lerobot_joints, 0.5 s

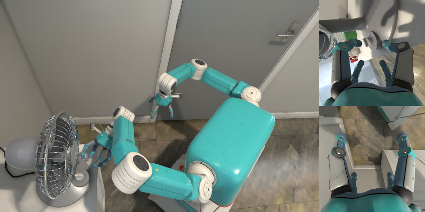R joints 96 22 -53 96 87 -110 2, 419 7 -10, 0 0 -100, 0 100 0, 126, tips 0 -73 123, 72 0 123, 0 72 123, -72 0 123. L joints -36 146 50 109 -93 110 4, 436 454 78, -1 85 -53, 71 -37 -60, 63, tips 0 38 123, 38 0 123, 0 -38 123, -38 0 123. Torso joints 190. Camera 93 647 982, 28 -53 -80, -78 -61 13
{"right_j1.pos": 95.9, "right_j2.pos": 22.1, "right_j3.pos": -52.6, "right_j4.pos": 96.4, "right_j5.pos": 87.3, "right_j6.pos": -110.3, "right_j7.pos": 2.1, "right_grip.pos": 100, "right_thumb_x.pos": 0.0, "right_thumb_y.pos": -72.5, "right_thumb_z.pos": 123.2, "right_index_x.pos": 72.4, "right_index_y.pos": 0.0, "right_index_z.pos": 123.3, "right_middle_x.pos": 0.0, "right_middle_y.pos": 72.4, "right_middle_z.pos": 123.3, "right_ring_x.pos": -72.4, "right_ring_y.pos": 0.0, "right_ring_z.pos": 123.3, "left_j1.pos": -36.0, "left_j2.pos": 146.5, "left_j3.pos": 49.6, "left_j4.pos": 109.3, "left_j5.pos": -92.9, "left_j6.pos": 109.7, "left_j7.pos": 4.0, "left_grip.pos": 50, "left_thumb_x.pos": 0.0, "left_thumb_y.pos": 38.4, "left_thumb_z.pos": 122.9, "left_index_x.pos": 38.0, "left_index_y.pos": 0.0, "left_index_z.pos": 123.2, "left_middle_x.pos": 0.0, "left_middle_y.pos": -38.0, "left_middle_z.pos": 123.2, "left_ring_x.pos": -37.9, "left_ring_y.pos": 0.0, "left_ring_z.pos": 123.2, "t1.pos": 190.3}

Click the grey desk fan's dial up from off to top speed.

{"right_j1.pos": 95.9, "right_j2.pos": 22.1, "right_j3.pos": -52.6, "right_j4.pos": 96.4, "right_j5.pos": 87.3, "right_j6.pos": -110.3, "right_j7.pos": 2.1, "right_grip.pos": 100, "right_thumb_x.pos": 0.0, "right_thumb_y.pos": -72.5, "right_thumb_z.pos": 123.2, "right_index_x.pos": 72.3, "right_index_y.pos": 0.0, "right_index_z.pos": 123.3, "right_middle_x.pos": 0.0, "right_middle_y.pos": 72.3, "right_middle_z.pos": 123.3, "right_ring_x.pos": -72.3, "right_ring_y.pos": 0.0, "right_ring_z.pos": 123.3, "left_j1.pos": -35.0, "left_j2.pos": 143.0, "left_j3.pos": 47.2, "left_j4.pos": 109.6, "left_j5.pos": -96.0, "left_j6.pos": 108.6, "left_j7.pos": 1.2, "left_grip.pos": 50, "left_thumb_x.pos": 0.0, "left_thumb_y.pos": 38.5, "left_thumb_z.pos": 123.4, "left_index_x.pos": 38.3, "left_index_y.pos": 0.0, "left_index_z.pos": 123.6, "left_middle_x.pos": 0.0, "left_middle_y.pos": -38.2, "left_middle_z.pos": 123.6, "left_ring_x.pos": -38.2, "left_ring_y.pos": 0.0, "left_ring_z.pos": 123.6, "t1.pos": 190.3}
